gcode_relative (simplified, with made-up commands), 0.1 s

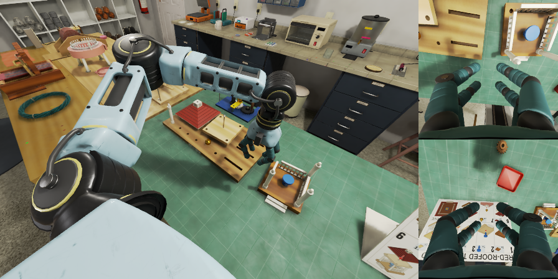R 379 -369 320, 0 1 -100, -17 99 1, 26, tips 19 -22 131, 19 21 131, -19 22 131, -19 -21 131. L 435 155 186, 1 0 -100, 13 -99 0, 25, tips 19 21 130, 19 -21 131, -19 -21 131, -19 21 131. Base. Camera 111 53 591, 49 46 -74, 68 -73 0

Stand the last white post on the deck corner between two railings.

T1 G91 G1 X0.0 Y0.3 Z0.1 A0.0 B0.0 C0.0 S26.0
T2 G91 G1 X-0.2 Y24.2 Z0.1 A0.0 B0.0 C0.0 S25.4
